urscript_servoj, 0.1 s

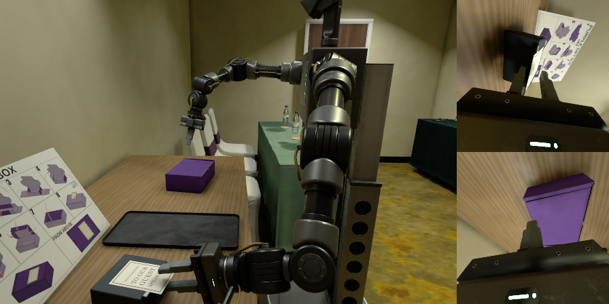R joints 96 13 -114 74 -52 8 68, 650 -91 984, 18 23 -96, -98 8 -17, 0. L joints 29 68 -120 39 73 3 32, 443 734 901, 96 -6 -26, 26 -2 97, 30. Torso joints 820. Base. Camera 246 1196 1299, 15 -95 -26, -99 -16 1
servoj([1.6721, 0.2356, -1.9973, 1.2998, -0.9102, 0.1368, 1.1916]) # right
rq_move(255) # right
servoj([0.5041, 1.1888, -2.0931, 0.6722, 1.2749, 0.0483, 0.5664]) # left
rq_move(185) # left
set_torso([0.820])
set_base([0.000, 0.000, 0.0000])

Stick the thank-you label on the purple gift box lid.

servoj([1.6724, 0.2359, -1.9970, 1.3010, -0.9103, 0.1363, 1.1922]) # right
rq_move(204) # left
set_base([0.000, 0.000, -0.0002])
